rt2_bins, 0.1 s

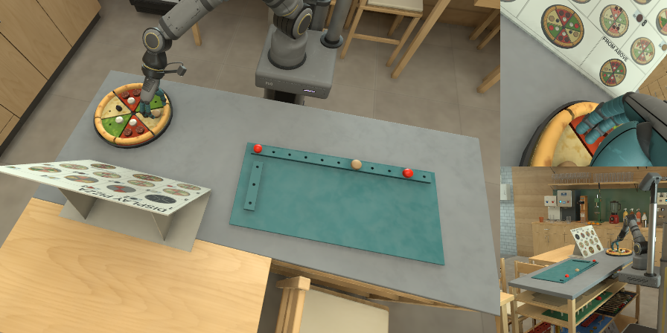R 440 -369 66, 0 0 -100, 94 -35 1, 47, tips 13 10 104, 18 69 106, 3 69 105. Base. Camera 880 64 763, -40 -11 -91, -24 97 -1

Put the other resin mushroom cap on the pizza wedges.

0 132 147 128 128 128 128 106 128 128 128 128 128 128 128 128 128 128 128 128
